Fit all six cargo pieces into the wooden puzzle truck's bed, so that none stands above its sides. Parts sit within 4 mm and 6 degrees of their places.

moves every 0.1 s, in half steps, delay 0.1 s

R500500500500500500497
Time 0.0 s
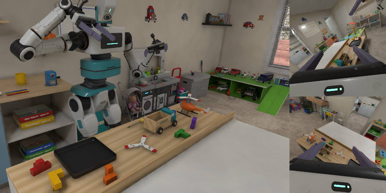C519 R458521517581551471470494405128e359538505 L521547609490511401406533513128e490602691

R499506488500504500500
R496514472500508500488
R495528445500516500500
R491540417500524500492
R486548400500530500500
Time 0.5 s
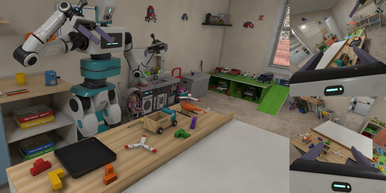C519 R457526506577551463459495409108e364549504 L521547609490511401406533513128e490602691

R485552392500532498490
R483556390500534498500
R481560392502538500489
R479562394502540500500
R477564396500540500489
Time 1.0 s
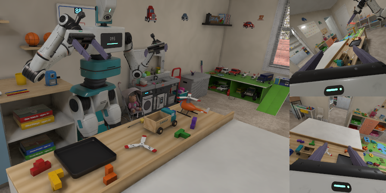C519 R453540480564552443435497424087e366565509 L521547609490511401406533513128e490602691

R474568401500542500500
R468572409500544500491
R458574424500546498500
R451574442500548498495
R445576457502548500500e479506516
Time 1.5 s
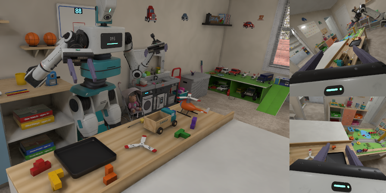C519 R444559456538552423411498455062e364574516 L521547609490511401406533513128e490602691

R440576469502546500497e461478507
R438576473502546498500e445434489
R441576467502546498500e453396466
R443576457502546500500e480396456
R446576449504546498500e514428459
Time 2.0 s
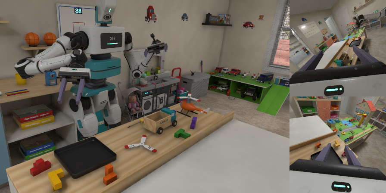C519 R427583445499553415400499501059e354558512 L521547609490511401406533513128e490602691

R449574443504544498500e535464465
R451574440504544498500e543492472
R455574436504544498500e554510475
R460576432504544498500e564520477
R464580433504540498500e572526480
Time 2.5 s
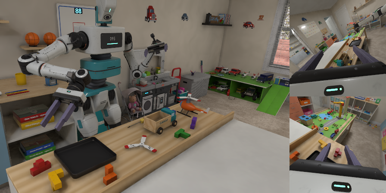C519 R413602427465556425410500543059e368556505 L521547609490511401406533513128e490602691

R469582439502536498500e575530486
R482574456502524498500e565524492
R496560482500510498500e538516497
R502540498500502498500e514510501
R504520502
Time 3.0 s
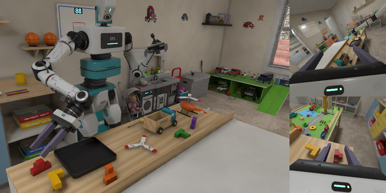C519 R408619417451557434420500560059e382562503 L521547609490511401406533513128e490602691

hold
hold
hold
hold
R500514500500500500475
R498526502e508502499
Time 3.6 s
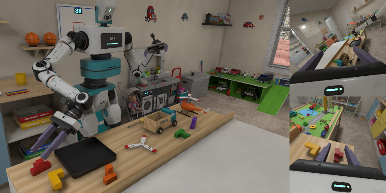C519 R409620417451557434420500559059e382562503 L521547609490511401406533513128e490602691

R498530502e508502499
R498524500e508502499
R500516500e506502499
R500504500
hold
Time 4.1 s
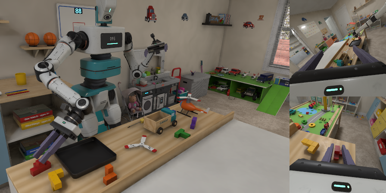C519 R408626417451557434420500560034e383562503 L521547609490511401406533513128e490602691

hold
hold
R500500500500500500466
hold
hold
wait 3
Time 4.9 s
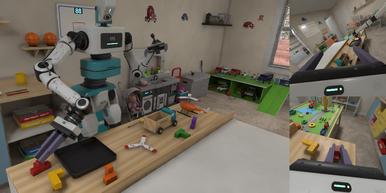C519 R408626417451557434420500560022e383562503 L521547609490511401406533513128e490602691

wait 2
R500480500
R502456500e491470489
R510430497502496500500e485458487
R525422494502490500500
R551446488500478500500
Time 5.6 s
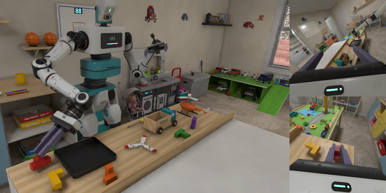C519 R410615417453558433418500557022e380555501 L521547609490511401406533513128e490602691

R574476482498468500500
R586492481498464500500
R588494481500462500500
R586494483500462500500
R583494487500462500500
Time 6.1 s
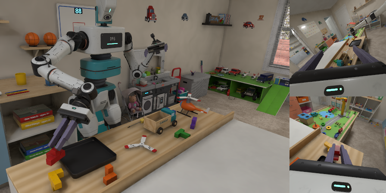C519 R431609413475557422405500530022e383555500 L521547609490511401406533513128e490602691

R587496491500462500500
R589496498500462498500
R586494503500462498500
R586494509500462500500
R587494518500462500500
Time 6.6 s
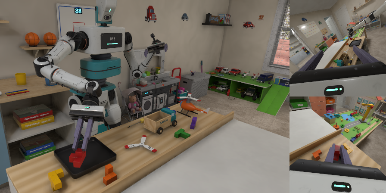C519 R452608412501558418400500499022e385555500 L521547609490511401406533513128e490602691

R588494522500462498500
R586494525500462498500
R586494527498462500500
R584494531498462500500e510492497
R581496537500462500500
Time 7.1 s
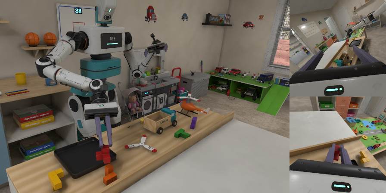C519 R475606418529557423407500464022e388556500 L521547609490511401406533513128e490602691

R577494541500462500500
R574494547502462500500
R572494552500462498500
R569494558500464498500
R565494560500464500500
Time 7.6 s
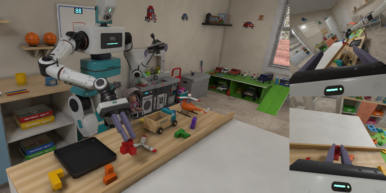C519 R496605430554557438425500434022e391555499 L521547609490511401406533513128e490602691

R563494564500462500500
R561496565500462500500
R558494567500462500500
R552494571500462500500
R546494572500462500500
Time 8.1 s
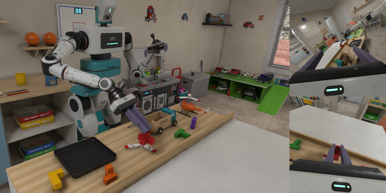C519 R513604447572557461452500412022e395553498 L521547609490511401406533513128e490602691

R540494576500462500500
R534494577500462500500
R529494581500462500500
R525494582500462500500
R523496582502462500500
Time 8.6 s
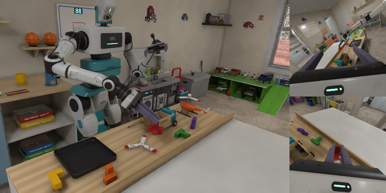C519 R524602470582557490489499401022e398552498 L521547609490511401406533513128e490602691

R519496582502462500500
R515494582500462500500
R509492581500462500500
R501494578500462500500
R495496576500462500500
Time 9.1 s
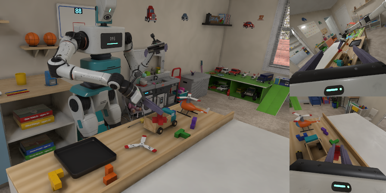C519 R528600492580557520524500403022e403556500 L521547609490511401406533513128e490602691

R491496578500462500500
R486494575500462500500
R484494575500462500500
R482496575500462500500
R482496573500462500500
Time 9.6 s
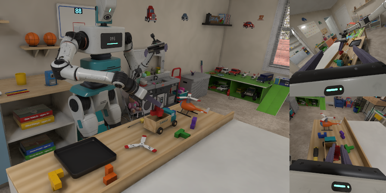C519 R525599513568557546556499417022e406558501 L521547609490511401406533513128e490602691

R482498567502464500500
R486514547502476500500
R492526527500486500500
R495522510
R500508502
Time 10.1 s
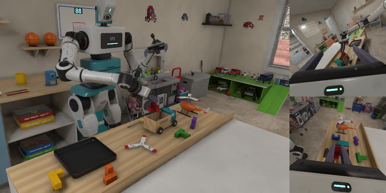C519 R521602526555557561574500433022e410560502 L521547609490511401406533513128e490602691

hold
hold
R514502499
R526504500
R532506501
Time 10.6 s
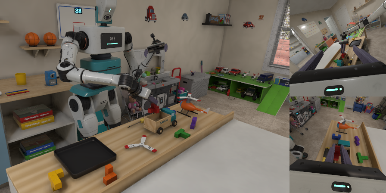C519 R522603526555557561574500433022e412560503 L521547609490511401406533513128e490602691

R528508500
R518516500
R506524499
R500532500
R498532500
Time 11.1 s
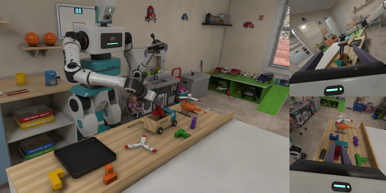C519 R528607526555557561574500433022e418563506 L521547609490511401406533513128e490602691

R498526502
R498516502
R500514500
R500512500
R500508500
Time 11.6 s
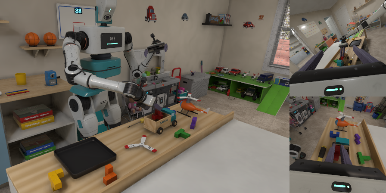C519 R527613526555557561574500433022e419565507 L521547609490511401406533513128e490602691

hold
hold
hold
R500506500502500500500
R500514502
R500516502
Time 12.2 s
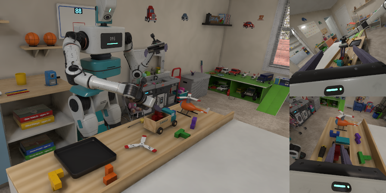C519 R527615526555557561574500433022e419566507 L521547609490511401406533513128e490602691

R502512500
hold
R500502502500500500510
R500500500500502500508
R500500500
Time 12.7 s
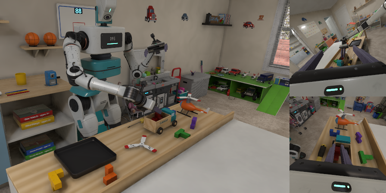C519 R528617527555557561574500433022e419566508 L521547609490511401406533513128e490602691

R500500500500500500500
hold
hold
hold
hold
R500488500
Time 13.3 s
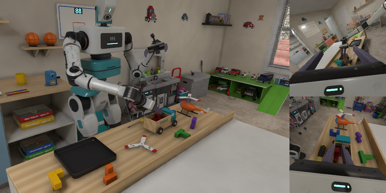C519 R528617527556557561574500432030e419566508 L521547609490511401406533513128e490602691

R500474500
R500458500
R498450500
R498456500
R500468500
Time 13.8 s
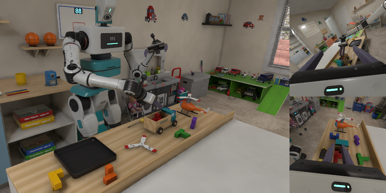C519 R527608527556557561574500432030e418563506 L521547609490511401406533513128e490602691

R500484500
hold
hold
hold
B500500494
B500500483
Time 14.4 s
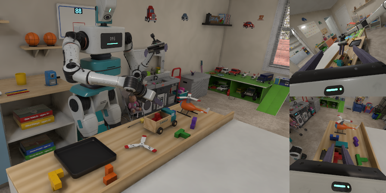C519 R527605527556557561574500432030e417562505 L521547609490511401406533513128e490602691

B500500470
R498500498 L498500498 B500500458
R498500498 B500500448
B500500440
Re498492496 L500500498 B500500433
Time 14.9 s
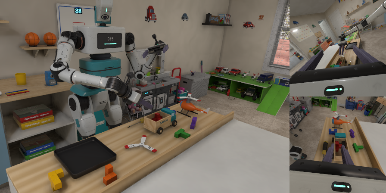C519 R508605509565557550561500421030e396562507 L516547592473511404410533529128e499602678

R498500498 B500500427
B500500424
B500500423
B500500425
B500500428
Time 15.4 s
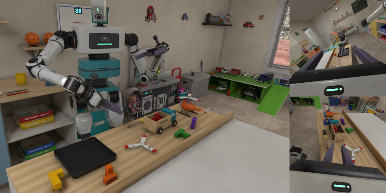C519 R474605490576556532539500408030e368561515 L503547568450511414420533551128e508602658

B500500433
B500500440
R502500502 B500500448
B500500459
R502500500 B500500470
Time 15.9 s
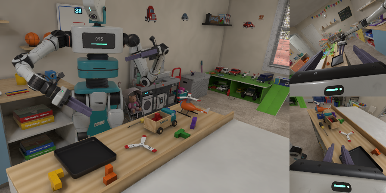C519 R439605482582556513515500401030e339561533 L485547549431511429435533569128e513602633

L502500502 B500500482
R504500500 B502500493
L502500502 B512500500
B528500501
B542500500
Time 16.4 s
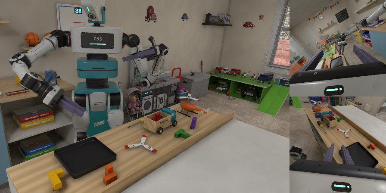C519 R436604476582556510512500401030e338561530 L484546543429511431437533570128e514602626

B549500500
B547500500
B538500500
B522500500
B507500502
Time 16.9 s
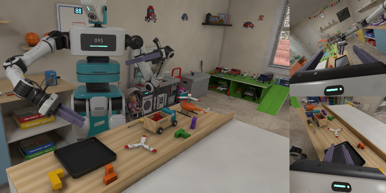C519 R442605454582557511512501401030e344561509 L490547521428511431437533571128e520602604

B499500507
B498500515
B499500525
R502502498 B500500534
B500500541
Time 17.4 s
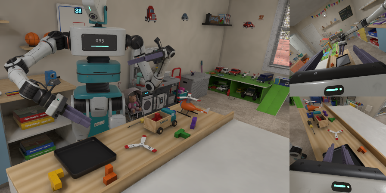C519 R453605457581556516519500402030e351561504 L496547527434511426432533566128e520602612

L502500500 B500500548
R502500500 L502500500 B501500556
B501500562
B500500567
L500500502 B500500572
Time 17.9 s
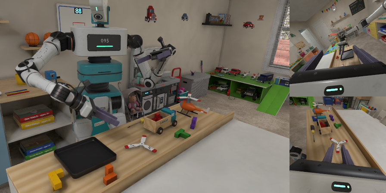C519 R480605464576556531538501407030e368561493 L510547541449511415421533552128e517602627

R500498502 B500500576
B500500579
B500500581
R500500500 B500500581
B500500581
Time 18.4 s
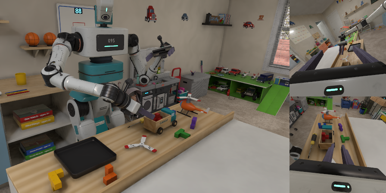C519 R522605490562557554566501425030e411561480 L525547572479511403409533523128e504602657

B500500580
B500500579
B500500576
B500500572
B500500566
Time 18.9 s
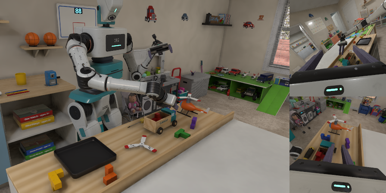C519 R549605519545557569583501445030e441561479 L530547599506511401406533498128e489602674

B500500561
B500500555
B500500548
L500500498 B500500540
R498500498 B500500532
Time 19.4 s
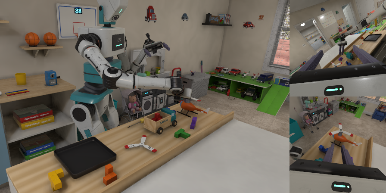C519 R565605549529557577593500465030e471561487 L528547623528511405408533477128e469602688

B500500524
R500500498 B500500516
R500500498 L500500498
hold
hold
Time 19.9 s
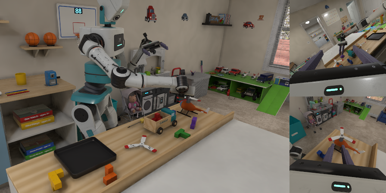C519 R568605556525557579595500469030e477561489 L527547628533511406410533473128e465602690

hold
R500500500
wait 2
R504500496498508500504
R509500493498516502513
R511498489498524502500
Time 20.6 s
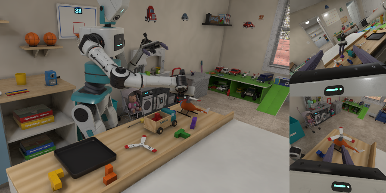C519 R569605555530557576593501464030e475560488 L527547628532511406410533473128e465602690

R515498485496532502522
R517498483494538503500
R518496481494538503517
R516498481496538504500
R516498481496538504508
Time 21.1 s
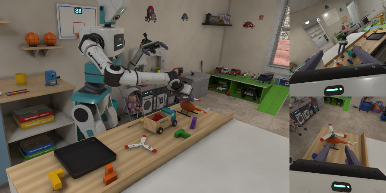C519 R573604551549562562578500438062e470557482 L527547628532511406410533473128e465602690

R516498481496538504500
R516496481496538506506
R514498479497538506500
R514498479497538506504
R514500479497538506500
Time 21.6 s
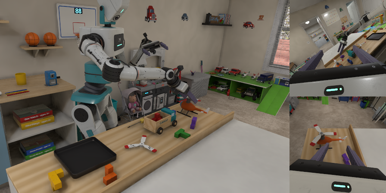C519 R577604545565567537549500413080e470551480 L527547627532511406410533473128e465602690

R516500481497538506503
R512506479497538506500
R512508479497540506500
R512514477497540506500
R510520479499538506500
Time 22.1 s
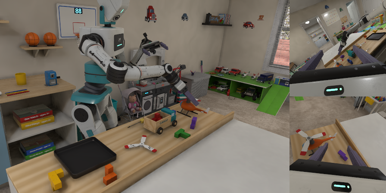C519 R580605540570570513518500402083e474554483 L527547627532511406410533473128e465602690

R510526481499538506500
R510526481499538506500
R508524481499538506500
R508524481501538506500
R508526483501538506500
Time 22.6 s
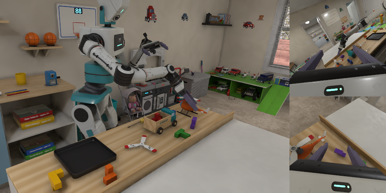C519 R583612535566574489483500402083e481559492 L527547628532511406410533473128e465602690

R506530482500534504500e527508536
R503536488500524504500
R503538492500514502500
R500526498
hold
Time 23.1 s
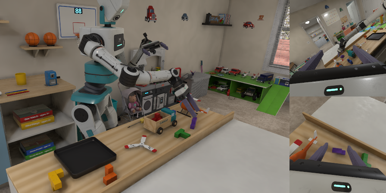C519 R584621531559577474460500408083e486562501 L527547628532511406410533473128e465602690

hold
hold
R500510500502500500475
R500520500502498500500
R500524500
R500522500
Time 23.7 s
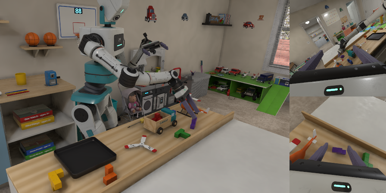C519 R584623531559577475461500408082e486564501 L527547628532511406410533473128e465602690

R500520502
R500518500
R500512500
R500504500
hold
